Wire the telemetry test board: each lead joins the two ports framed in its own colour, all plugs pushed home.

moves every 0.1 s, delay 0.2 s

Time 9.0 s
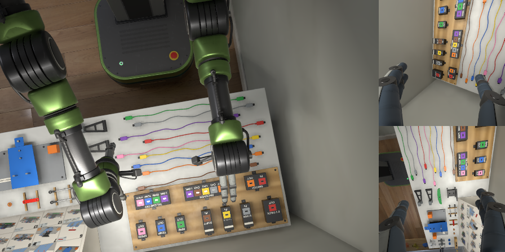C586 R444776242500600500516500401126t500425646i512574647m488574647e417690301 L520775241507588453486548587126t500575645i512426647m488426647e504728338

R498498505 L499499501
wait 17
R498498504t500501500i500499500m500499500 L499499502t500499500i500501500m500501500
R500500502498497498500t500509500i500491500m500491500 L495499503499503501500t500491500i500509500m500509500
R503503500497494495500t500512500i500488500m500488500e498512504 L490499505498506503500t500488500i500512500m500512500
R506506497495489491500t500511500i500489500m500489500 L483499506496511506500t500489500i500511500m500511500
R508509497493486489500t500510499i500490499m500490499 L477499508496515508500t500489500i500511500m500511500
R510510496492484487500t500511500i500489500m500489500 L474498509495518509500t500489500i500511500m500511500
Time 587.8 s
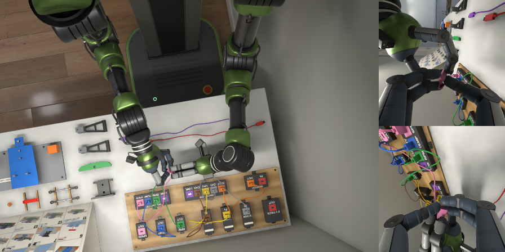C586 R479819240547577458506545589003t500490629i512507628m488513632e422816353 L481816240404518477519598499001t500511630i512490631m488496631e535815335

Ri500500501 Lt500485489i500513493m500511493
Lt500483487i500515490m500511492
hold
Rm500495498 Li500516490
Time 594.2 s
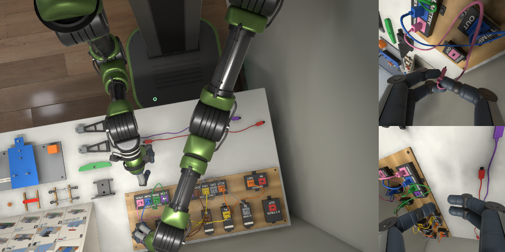C586 R463823244526594477502523597021t500481629i512518631m488519631e428827340 L454826188438578506547544423000t500506627i512490631m488502627e509777280

R500513501e502521494 L500513501e499518498
hold
hold
L501499502
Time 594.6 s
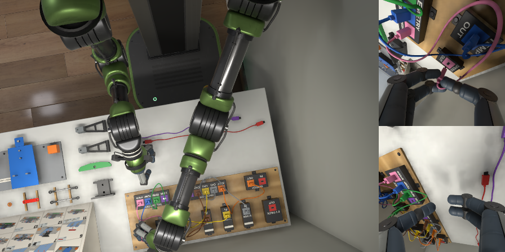C586 R463831244526594477502523597021t500481629i512518631m488519631e428835339 L454834188438578506547544423000t500506627i512490631m488502627e509785280

hold
hold
R501500501
hold
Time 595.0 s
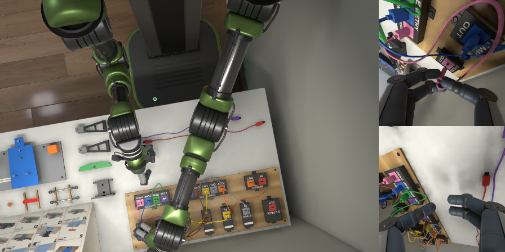C586 R463831244526594477502523597021t500481629i512518631m488519631e428836339 L454834188438578506547544423000t500506627i512490631m488502627e509786280

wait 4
L501500502499504496500
L501501502497508493500
L501501503496511490500
L501502503496512489500
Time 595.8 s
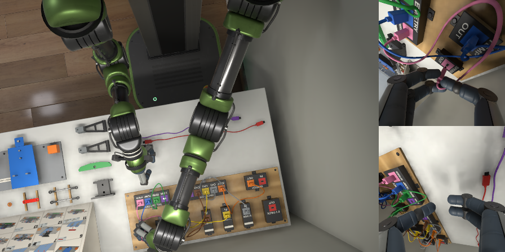C586 R463831244526594477502523597021t500481629i512518631m488519631e428836339 L455834188439579507546542422000t500506627i512490631m488502627e509786280

L500502503497509491500
L498503501
L498503500498502498500
L497504500
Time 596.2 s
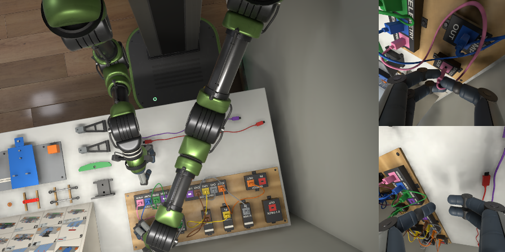C586 R463831244526594477502523597021t500481629i512518631m488519631e428836339 L455836188450586511540534415000t500506627i512490631m488502627e507782278

L498503501
L499501501500500500500
Lt500482486i500519488m500510493
Lt500480483i500521485m500512491
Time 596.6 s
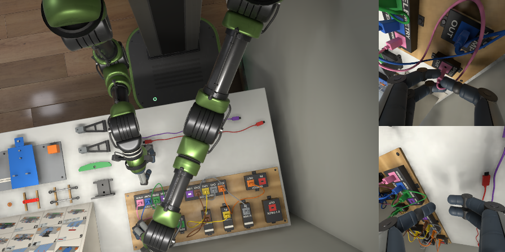C586 R463831244526594477502523597021t500481629i512518631m488519631e428836339 L454837188451586510540533414000t500506627i512490631m488502627e505781278

Lt500479481i500523484m500514490
hold
L501500502
hold
Lt500479481
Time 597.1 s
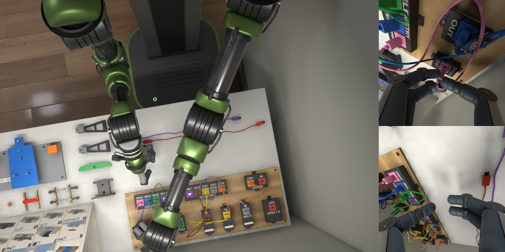C586 R463831244526594477502523597021t500481629i512518631m488519631e428836339 L454837188451587511540533414000t500506626i512490631m488503627e505780278

L500500502
L499501501
L498501501
hold
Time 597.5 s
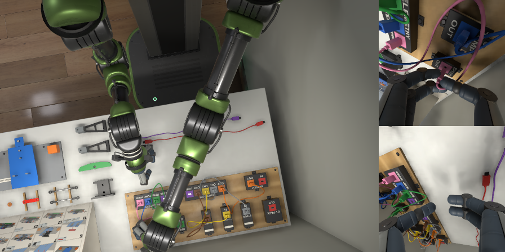C586 R463831244526594477502523597021t500481629i512518631m488519631e428836339 L454837188451587511540533414000t500506626i512490631m488504626e505780278

hold
hold
L500502502500501500500
L501504503500502500500
